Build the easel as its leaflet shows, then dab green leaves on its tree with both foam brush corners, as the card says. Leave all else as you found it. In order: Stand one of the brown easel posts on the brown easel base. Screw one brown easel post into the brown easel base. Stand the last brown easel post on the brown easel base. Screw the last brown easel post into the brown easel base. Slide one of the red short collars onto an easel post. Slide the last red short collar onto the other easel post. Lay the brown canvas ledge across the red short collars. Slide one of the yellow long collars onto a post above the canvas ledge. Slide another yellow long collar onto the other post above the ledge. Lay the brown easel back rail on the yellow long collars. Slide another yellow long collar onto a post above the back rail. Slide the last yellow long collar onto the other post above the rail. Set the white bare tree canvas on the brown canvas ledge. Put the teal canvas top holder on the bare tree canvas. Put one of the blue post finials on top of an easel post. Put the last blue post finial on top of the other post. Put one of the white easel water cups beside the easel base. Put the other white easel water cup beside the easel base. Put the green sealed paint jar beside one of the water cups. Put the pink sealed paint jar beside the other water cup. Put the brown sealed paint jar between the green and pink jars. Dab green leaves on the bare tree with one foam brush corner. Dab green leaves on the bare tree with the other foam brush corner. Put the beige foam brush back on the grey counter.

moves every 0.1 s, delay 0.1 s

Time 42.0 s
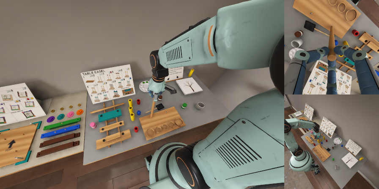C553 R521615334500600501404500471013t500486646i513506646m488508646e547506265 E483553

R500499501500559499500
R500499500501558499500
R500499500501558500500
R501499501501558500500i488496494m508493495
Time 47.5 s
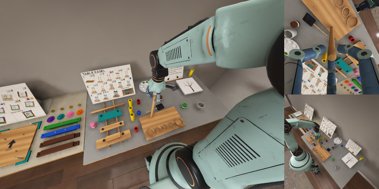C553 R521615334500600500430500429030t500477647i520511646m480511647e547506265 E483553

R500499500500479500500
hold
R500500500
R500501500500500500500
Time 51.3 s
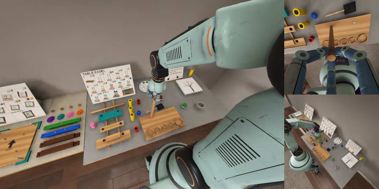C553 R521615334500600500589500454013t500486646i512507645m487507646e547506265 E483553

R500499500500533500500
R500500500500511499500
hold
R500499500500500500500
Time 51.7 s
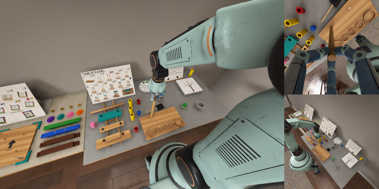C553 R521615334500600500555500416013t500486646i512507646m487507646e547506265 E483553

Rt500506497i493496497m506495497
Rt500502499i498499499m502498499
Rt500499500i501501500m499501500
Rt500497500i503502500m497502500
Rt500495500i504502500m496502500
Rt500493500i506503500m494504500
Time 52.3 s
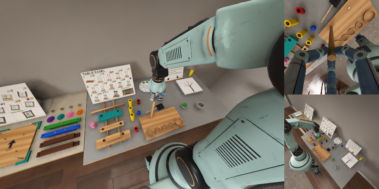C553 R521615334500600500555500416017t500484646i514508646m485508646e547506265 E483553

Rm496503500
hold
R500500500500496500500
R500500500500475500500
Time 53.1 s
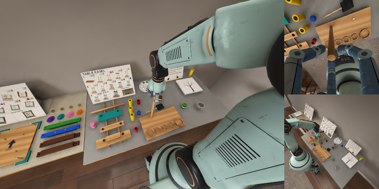C553 R521615334501600500592500461030t500477646i520511646m480511646e547506265 E483553

R500500500500442501500
R500500500499442500500
R500500500499442500500
R500500500499442500500
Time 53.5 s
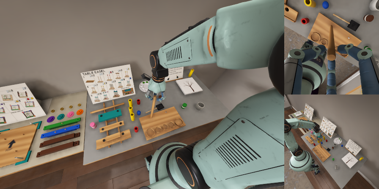C553 R521615334500600500588500547030t500477646i520511646m480511646e546506265 E483553

R501500500500442500500
R500500500500442500500
R500500500499442500500
R500500500499442500500
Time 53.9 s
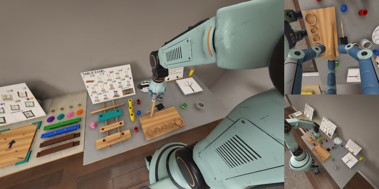C553 R521615334500600501519499598030t500477646i520511646m480511646e547506265 E483553

R500500500499441500500
R500500500499442500500
R500500500499442500500
R500500500499442500500
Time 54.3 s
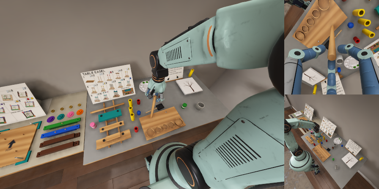C553 R521615334500600500436500577030t500477646i520511646m480511646e547506265 E483553

R500500500499441500500
R500500500500442501500
R500500500500443501500
R500500500499442500500
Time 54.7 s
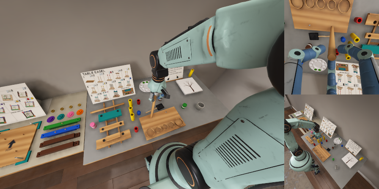C553 R521615334500600500400500509030t500477646i520511646m480511646e547506265 E483553

R500500500499442500500
R500500500500442500500
R500500500500446500500
R500500500500466500500
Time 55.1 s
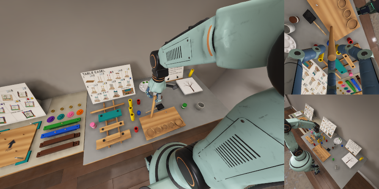C553 R521615334500600500438500421030t500477646i520511646m480511646e547506265 E483553

R500500500500489500500
hold
hold
Rt500512500i491495500m509495500
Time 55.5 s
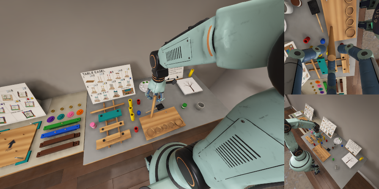C553 R521615334500600500465500406030t500477646i520511646m480511646e547506265 E483553

hold
Rt500510500i491495500m509495500
Rt500502498i497498498m504498498
Rt500506495i492495494m509495494
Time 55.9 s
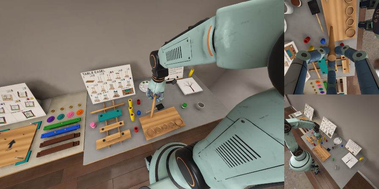C553 R521615334500600500465500407014t500486648i513508647m486508647e547506265 E483553

Rt500510493i487492491m514492490
R500500500500512500500
R500499500500534500500i488494493m512493492
R500499500501549500500m512492493
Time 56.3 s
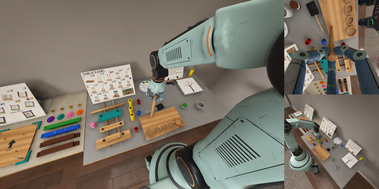C553 R521616334500600500451500413012t500486645i513506645m488508645e547506265 E483553

R500499500501554500500m511492493
R500499500500555500500
R500499500500554500500
R500499500501555500500
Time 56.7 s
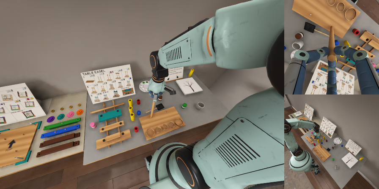C553 R521616334500600500403500476012t500486645i513506645m488508645e547506265 E483553

R500499500501555500500
R500499500500554500500i487495493m510491493
R500499501500554500500
R500499501500554500500
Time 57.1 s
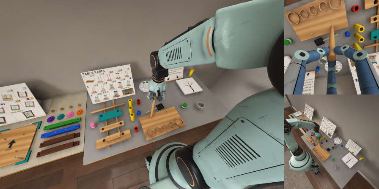C553 R521616334500600500417500555012t500486645i513506645m488508645e547506265 E483553

R500499500501555500500
R500499500501554499500
R500499500500554500500
R501499501500553500500
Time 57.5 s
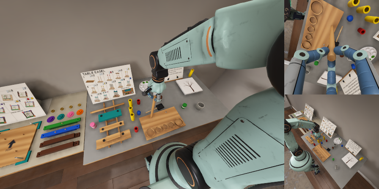C553 R521616334501600500485500599012t500486645i513506645m487507645e546506265 E483553

R501499500501554500500
R500499500501554500500
R501499500500554500500
R501499500500542500500
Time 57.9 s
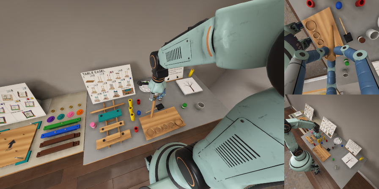C553 R521616334500600500563500578013t500486646i513506645m487507645e547506265 E483553

R500499500500520500500
R500499500500505500500
Rt500508496i489497495m508493495
hold
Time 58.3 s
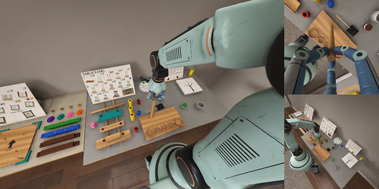C553 R521616334500600500582500557013t500486646i513506645m487507645e546506265 E483553

R501499500500504500500
R501499500500513499500m508492495
R500499500501519499500
R500499500501521500500t500510495i488496494m510492494
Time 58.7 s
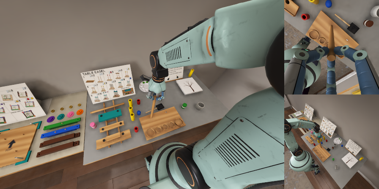C553 R521616334501600500589499546013t500485646i513506645m487506645e547506266 E483553

R501499500500521500500
R501500501500520500500
R500500501500520500500m509492494
R500499500500521500500
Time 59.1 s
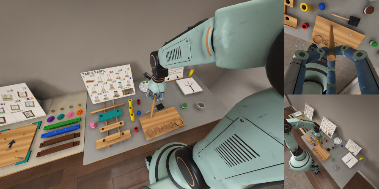C553 R521616334500600500599500516012t500485646i513506645m488507645e547506266 E483553

R501499501500518500500
R501500501500512500500i487497494m509490494
R500500500501508500500
R501499500501507500500
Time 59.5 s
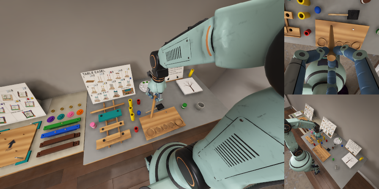C553 R521616334500600500600500493012t500485646i513505645m488508645e547506266 E483553

R500500500500499500500i487498494m508488494
hold
hold
Rt500511495i487499494m508487493
